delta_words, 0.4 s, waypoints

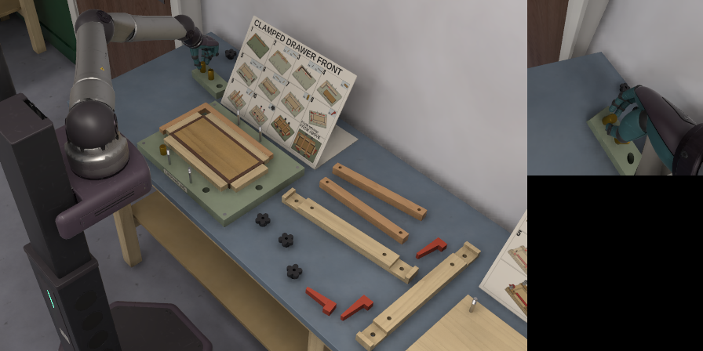R -208 1380 1896, 0 100 0, 47 0 88, 21, tips 15 29 124, 24 66 125, 7 63 125, -10 40 66, -21 39 59. Base. Camera 1440, 0 71 70, 100 0 0

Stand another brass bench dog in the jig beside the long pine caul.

R down 1 tipaway 0 close 4t500500500i500494501m500498500r500500500l500500499 B500500500
